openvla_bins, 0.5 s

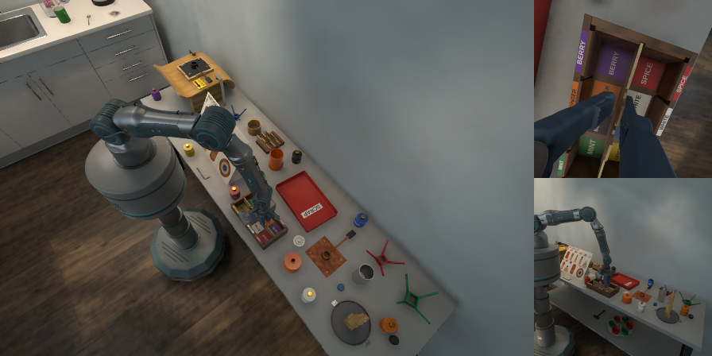R -19 211 1299, 0 56 83, -79 50 -34, 14. Base. Camera 2090, 2 -53 -85

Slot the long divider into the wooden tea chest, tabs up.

132 99 101 128 128 128 40 128 128 128
